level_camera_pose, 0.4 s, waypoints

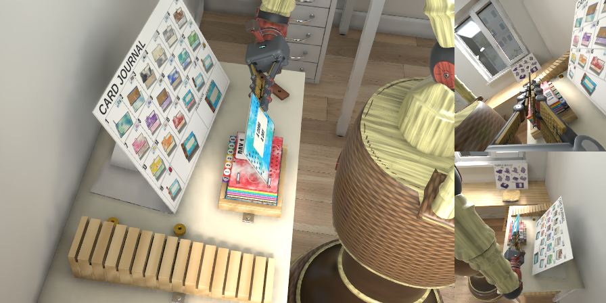R 115 937 915, -13 6 -99, -85 51 14, 2. Camera 1876, 3 77 64, 100 -5 0
R529734479487506401415551514002

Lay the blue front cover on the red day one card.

R528735479487512402471594515000
